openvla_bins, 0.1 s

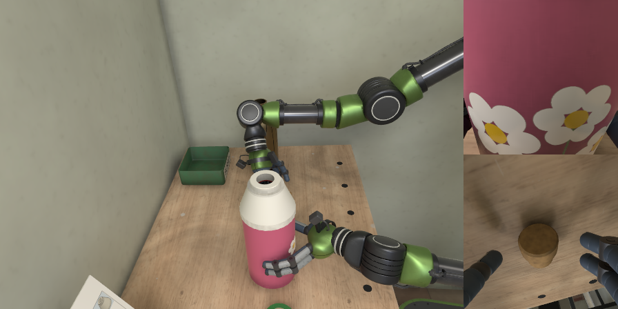R 139 102 999, 49 74 46, 32 -64 70, 77, tips 0 -48 146, 12 47 147, -12 47 147. L 90 209 782, -95 19 25, 11 -55 83, 104, tips 0 59 145, 12 -62 146, -12 -62 147. Camera 686, -11 -83 -54

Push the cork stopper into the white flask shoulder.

128 130 129 128 128 128 157 128 128 128 128 128 128 128 128 128 128 128 128 128 128 128 180 128 128 128 128 128 128 128 128 128
